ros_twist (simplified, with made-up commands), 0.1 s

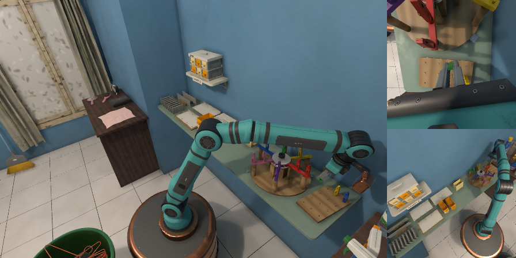R 810 -24 968, -26 21 -94, 61 79 1, 9. Base. Camera 455 -783 1718, -22 81 -55, 98 19 -11

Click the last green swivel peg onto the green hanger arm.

twist: {linear: {x: -0.157, y: -0.088, z: 0.080}, angular: {x: -0.01, y: 0.00, z: 1.58}}
gripper: {position: 0.000}
cmd_vel: {linear: {x: 0.000, y: 0.000}, angular: {z: 0.00}}
